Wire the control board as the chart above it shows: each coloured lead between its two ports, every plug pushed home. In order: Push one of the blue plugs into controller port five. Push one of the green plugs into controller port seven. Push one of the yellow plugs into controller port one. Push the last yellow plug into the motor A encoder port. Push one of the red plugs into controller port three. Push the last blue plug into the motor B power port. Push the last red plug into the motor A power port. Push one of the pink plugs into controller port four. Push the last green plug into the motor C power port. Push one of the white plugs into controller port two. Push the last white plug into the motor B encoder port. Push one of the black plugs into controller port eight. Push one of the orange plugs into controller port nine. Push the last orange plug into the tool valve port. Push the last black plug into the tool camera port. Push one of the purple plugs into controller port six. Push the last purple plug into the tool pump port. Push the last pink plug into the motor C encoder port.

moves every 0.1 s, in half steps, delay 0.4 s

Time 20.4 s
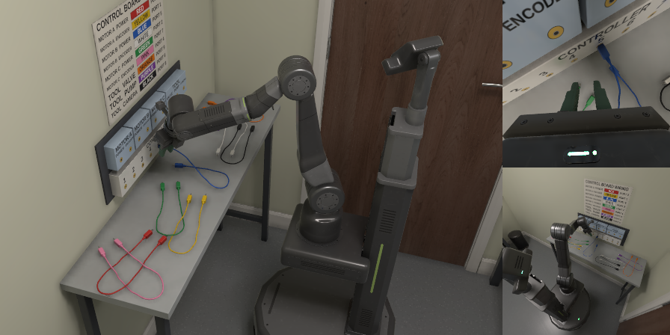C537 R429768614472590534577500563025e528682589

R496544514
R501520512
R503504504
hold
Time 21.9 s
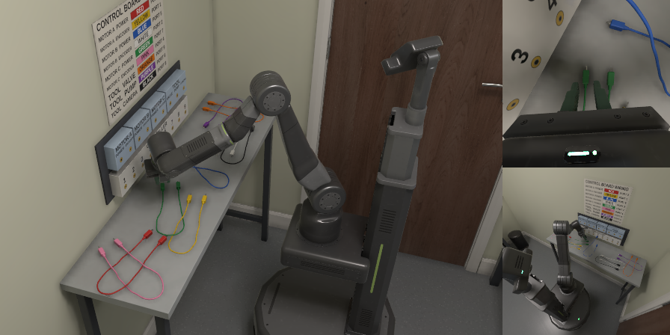C537 R427786605487590543596500528025e514688583

R495540520
R499522511
hold
hold
hold
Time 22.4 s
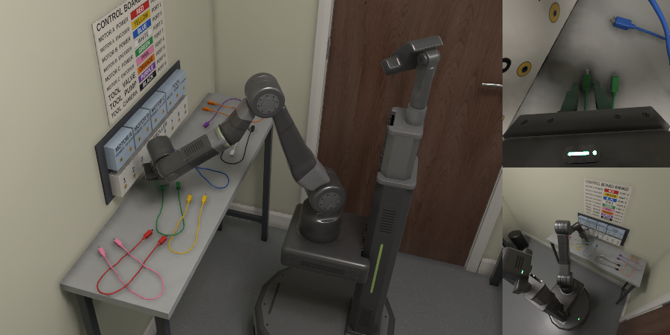C537 R425794609488590542596500528025e508691584

R502498501500500500475
hold
hold
hold
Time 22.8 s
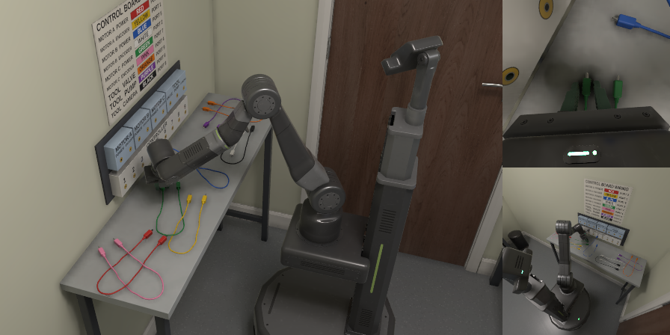C537 R425796610488590542596500528025e507691584

hold
hold
hold
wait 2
R506470487
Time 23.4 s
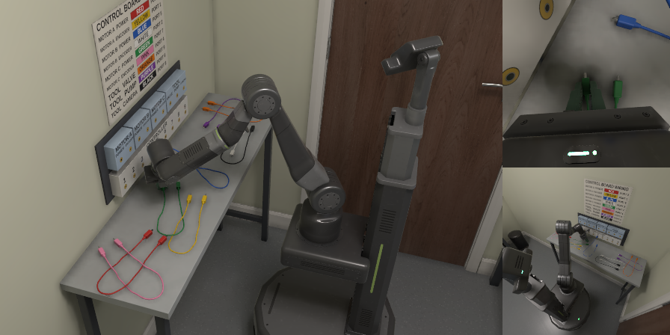C537 R425796610488590542596500528013e507691584

R509436476
R517404479502502501500
R519384492502506501500
R523372502504508502500
R524370511504506500500
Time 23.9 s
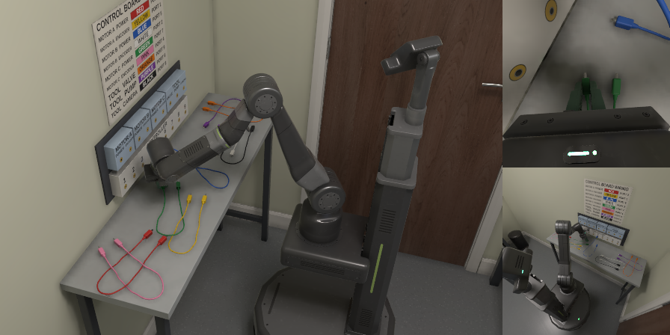C537 R426790607488590542596500528013e511689584

R524372514504506500500
R524372514504508500500
R523370513506508501500
R523370513506508501500
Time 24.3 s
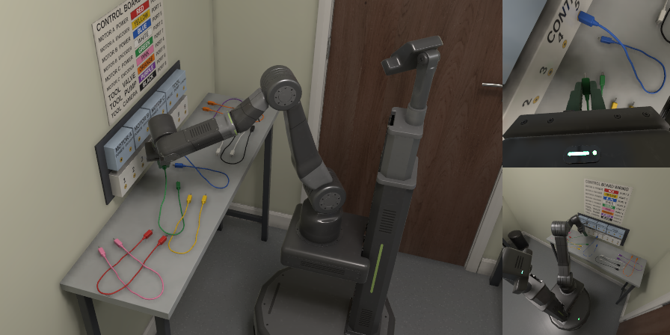C537 R430763607488589544597500524013e524683585

R523372517507508503500
R520374523511506505500
R519374531517502510500
R518376537522500515500
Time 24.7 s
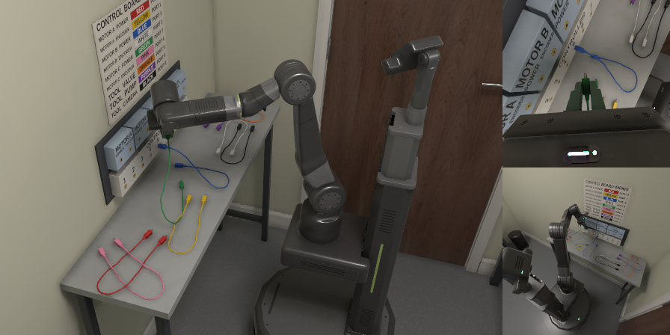C537 R435735610490587548598500519013e532681587

R516376541525498518500
R513378544527496517500
R509376537531492515500
R502372528531486510500
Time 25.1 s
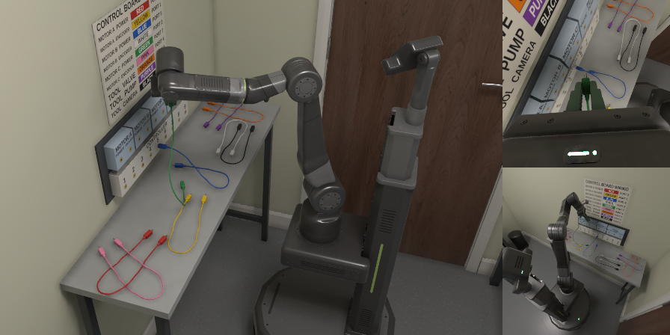C537 R438711615487582556598504517013e535680588

R492372507525472503500
R484374492520460494500
R487378498515452492500
R495390520511452492500
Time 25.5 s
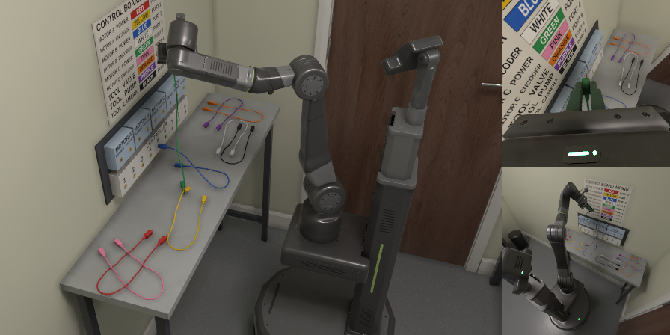C537 R441681623474565571596512525013e539679589

R518426566505468494500
R537464604504488497500
R549486621
R552496620504502502500
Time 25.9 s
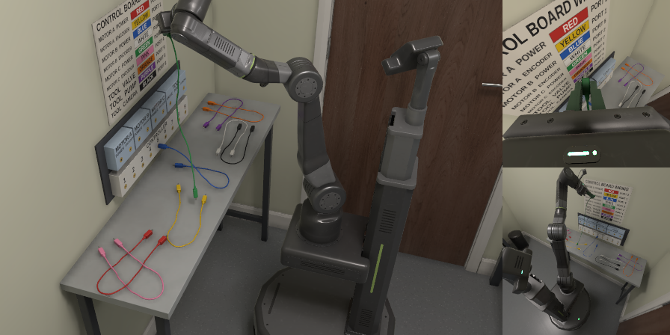C537 R439655624454560566583503555013e534680588

R551500621
R551500621502502501500
R551500621504504502500
R551500621
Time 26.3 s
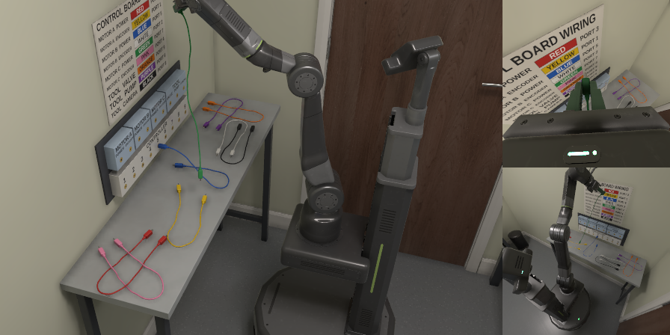C537 R448650648452559564580501560013e540678595

R551500621504504502500
R548500622504504502500
R549502621504504502500
R551502621504504502500
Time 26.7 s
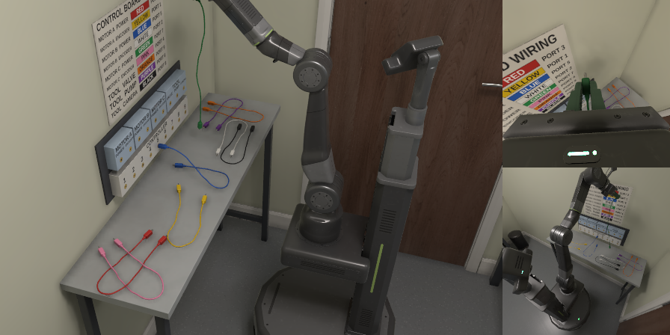C537 R459650674452558566581500559013e544678600

R551502621505504504500
R551504621505504504500
R553512618505504503500
R550526610505504503500
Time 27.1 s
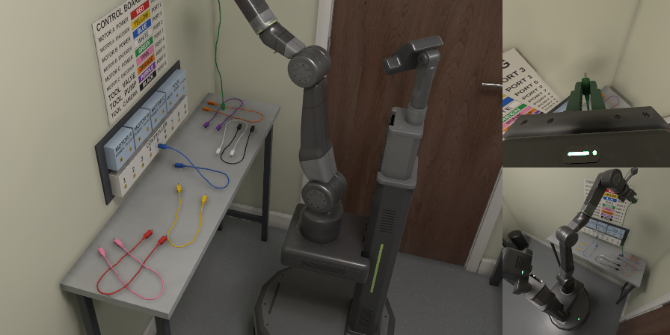C537 R470650701453555568582500557013e541679609

R536558579500502500500
R519592540492500494500
R498608490486496491500
R486608451485490490500
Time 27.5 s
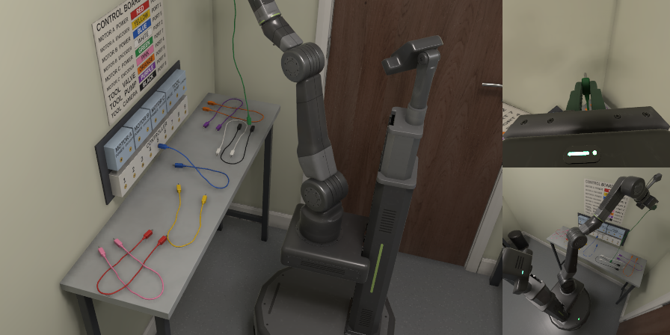C537 R480653727453552571584500555013e539682622

R479596419484482488500
R473584403483476485500
R470576395482472483500
R468574394480470482500
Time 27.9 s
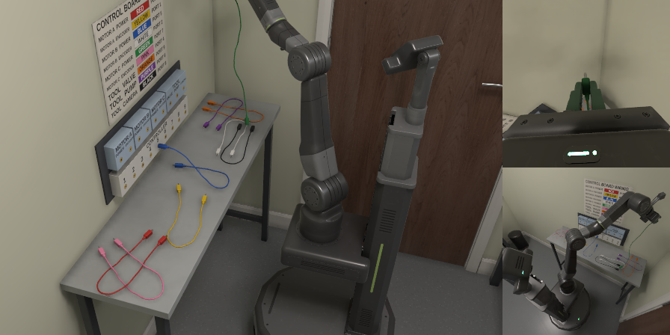C537 R481675728453560565582501558013e546679615

R468572394482470483500
R468572394484470483500
R468576399488472483500
R465582406489474486500
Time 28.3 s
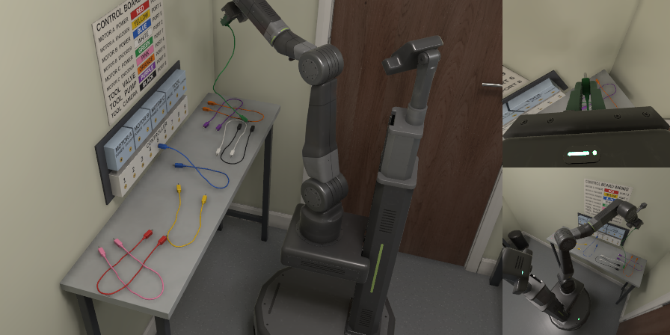C537 R475693707450573547569500573013e552677605

R462590416493478492500
R463598425497480496500
R462602431500482500500
R459604436498484499500
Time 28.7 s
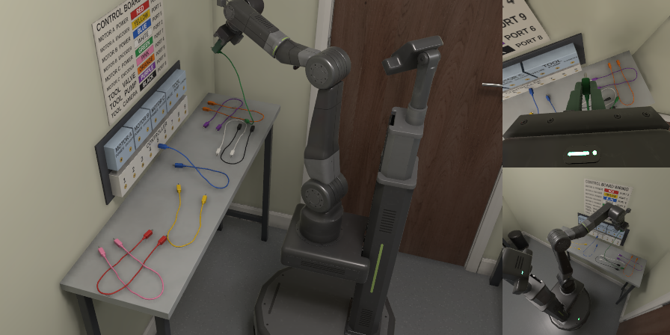C537 R467710685452583529552500585013e556676599

R459608445498486495500
R458614458495486491500
R455618468494488488500
R455616479495490487500
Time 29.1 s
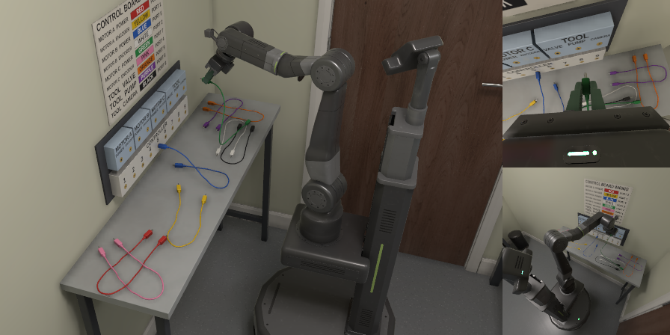C537 R459733670450584522540500592013e558676596

R451604492496492489500
R447588504496494494500
R451560510499498497500
R459534512
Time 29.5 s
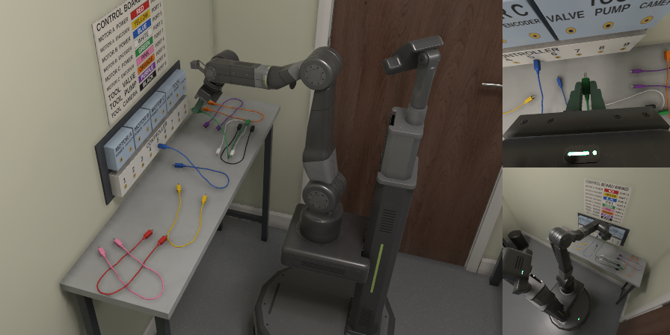C537 R449758663456588515532500595013e546678601

R477512507
R493504501
hold
hold
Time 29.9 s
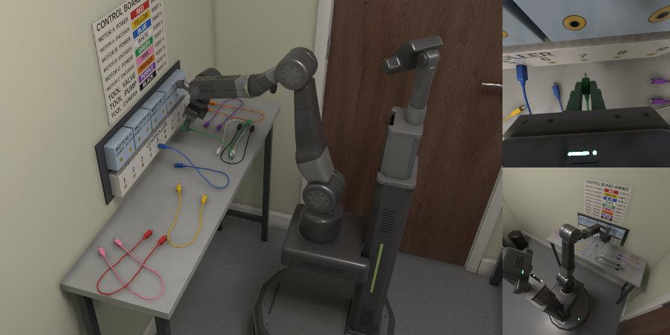C537 R438772664458590513529500596013e531681608

hold
hold
hold
hold
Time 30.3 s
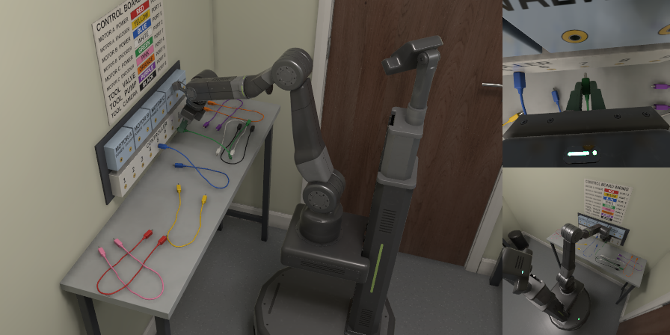C537 R437773664458590513529500596013e530682608

hold
R501498498
R496498500501500503500
R493498501
R492498503
R492498503
R492498503
R493498501
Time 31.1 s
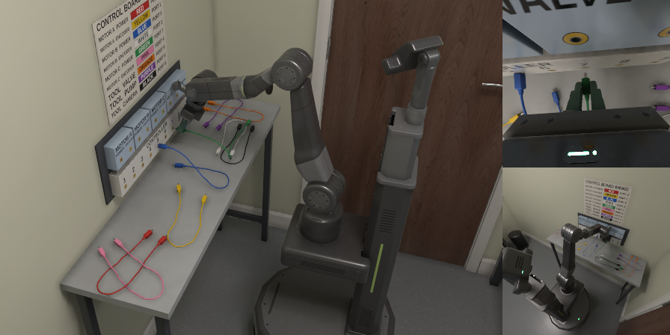C537 R436773665457589513529500596013e530682608

R490498502
R490498502
R490498502
R488498503
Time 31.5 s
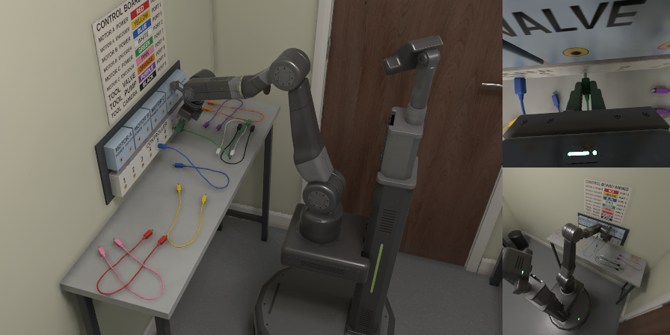C537 R434773665457590513530500596013e528683609

R485498504
hold
R497498501
R501498498
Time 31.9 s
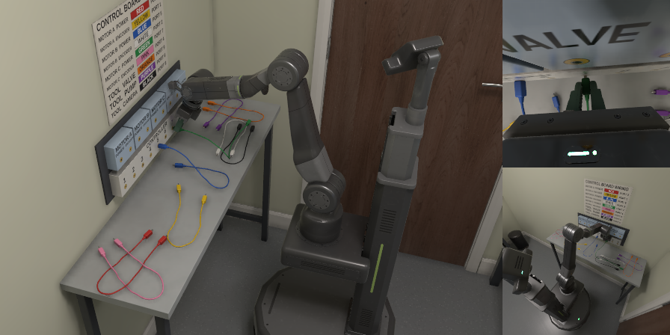C537 R433773666458590513530500596013e527683609

hold
hold
R501498498500500500515
R501498498500500500512
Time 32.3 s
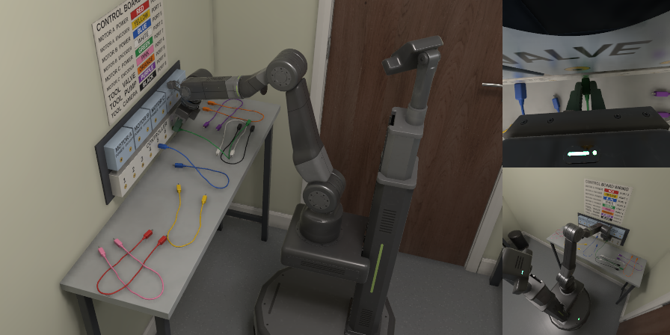C537 R432773666458590513530500596013e527683609

hold
hold
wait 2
R508488497
R519464493
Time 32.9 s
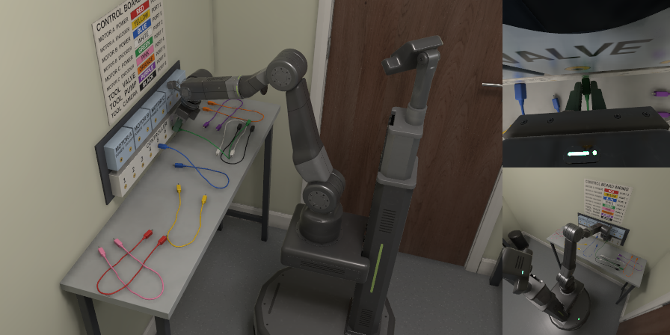C537 R432773666458590513530500595026e527683609

R527446475502508501500
R530446441500524500500
R525460410500538500500
R516484392500546500500
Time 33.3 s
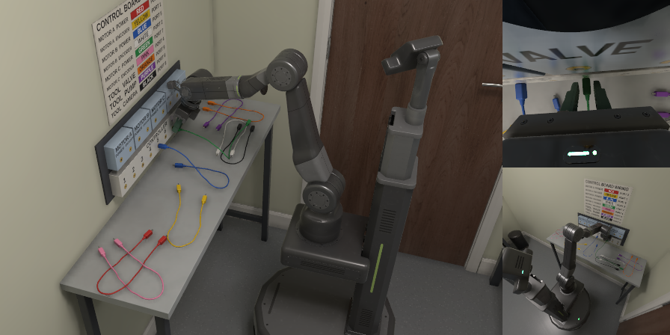C537 R433771666458590513530500596025e529682608

R507502386500550500500
R504512385500552500500
R504516385500552500500
R505522387498554499500
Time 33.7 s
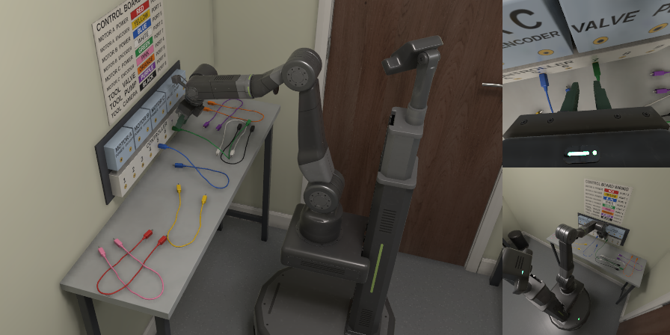C537 R438762651461589522549500587025e540678599

R504530389498554499500
R506542390498554499500
R507554401497552501500
R507568430497542501500
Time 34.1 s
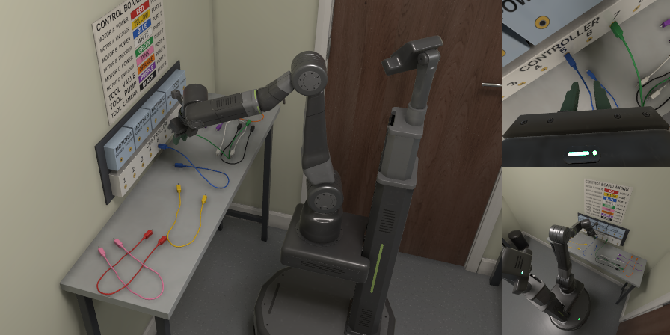C537 R439764626472589536578499563025e539679592

R502572463498530499500
R500562496498516499500
R499542511
R502520510
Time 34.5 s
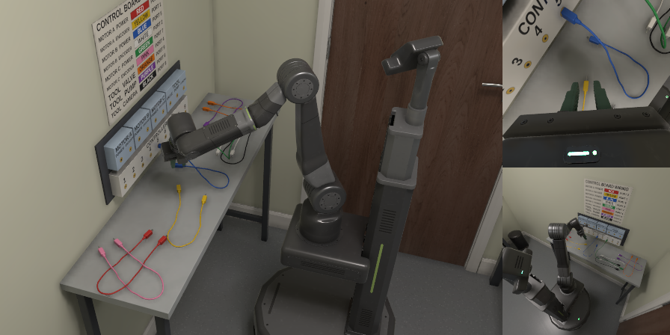C537 R440774604487589543596500528025e528682584

hold
hold
hold
hold
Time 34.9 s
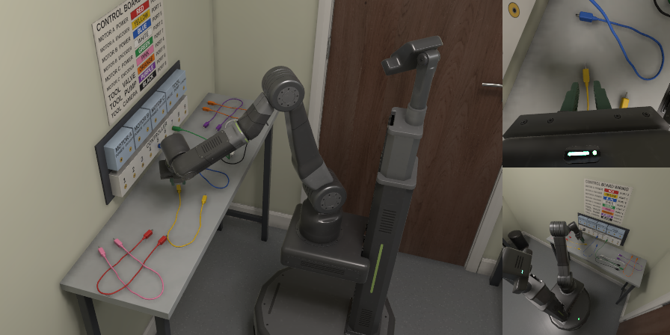C537 R440786603492590544598499518025e522684583

R501498503
hold
R499500502
hold
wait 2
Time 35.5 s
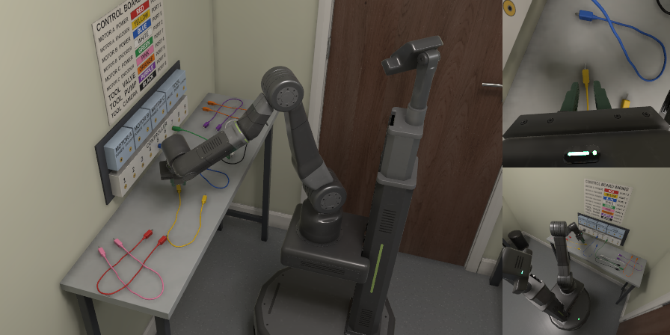C537 R440786603492590544598499519025e522684583

R500520513496500500500
R500542524491500500500
R499548526
R498538519496500500500
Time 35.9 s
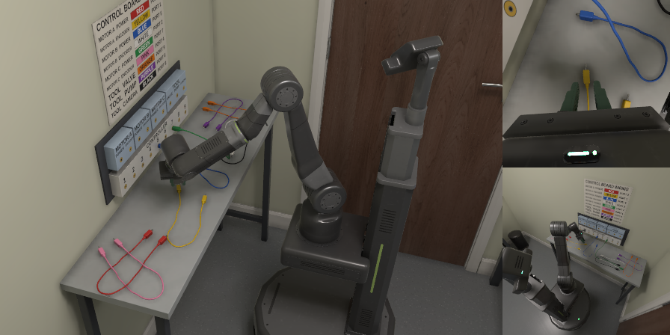C537 R440786603492590543598499519025e522685583

R499522511
hold
hold
hold
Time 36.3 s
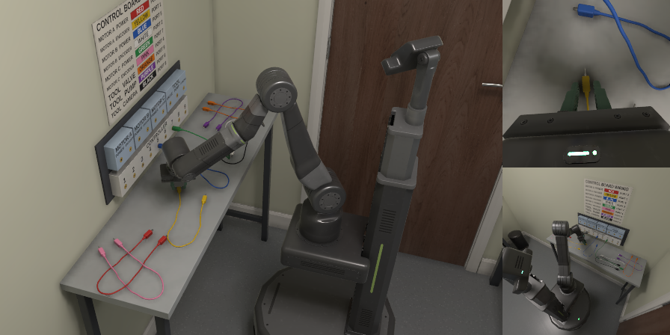C537 R439796608493592539598500518025e517686584

R502498501500500500475
hold
hold
hold
hold
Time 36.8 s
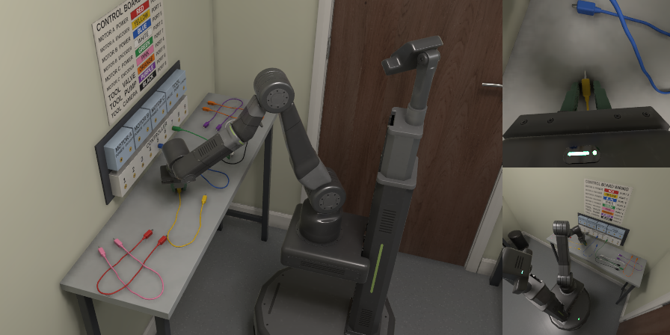C537 R439797608493592539598500518025e516687585

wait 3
R502470490
R506438478
R508406473500496500500
R507386472500488500500
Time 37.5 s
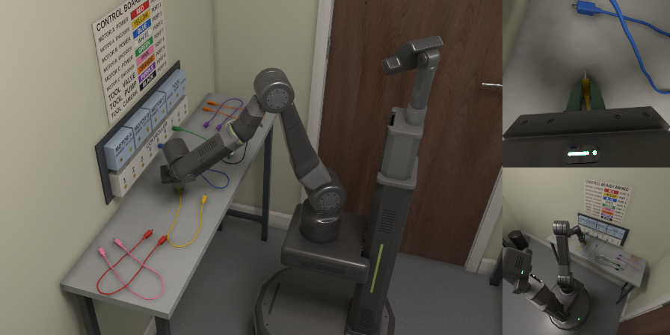C537 R439797608493592539598500518013e516687585

R505376480500478500500
R504374486500468500500
R502374490500464500500
R501374489502460501500
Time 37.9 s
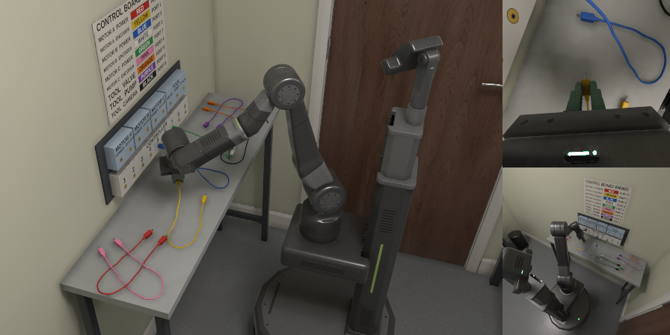C537 R440778603491592538597500523013e527682585

R499376484507456503500
R497380474512452508500
R491402463515446511500
R483434452512442512500
